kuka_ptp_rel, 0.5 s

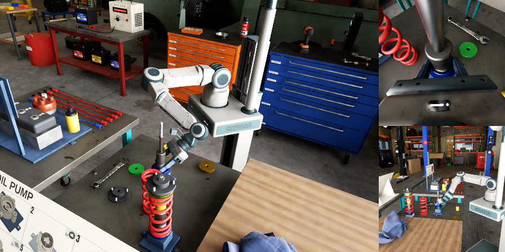R joints 0 85 70 118 43 -97 -56, 488 343 100, 76 -1 -65, -2 -100 0, 54. Torso joints 516. Base. Camera 773 1217 868, -36 -77 -52, -92 38 7

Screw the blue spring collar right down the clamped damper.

PTP_REL {A1 6.30, A2 -4.93, A3 -4.14, A4 6.89, A5 -8.10, A6 16.22, A7 -8.89}
GRIP(73.7)
SET_base({forward 0.0, left 0.0, turn_left -0.07})
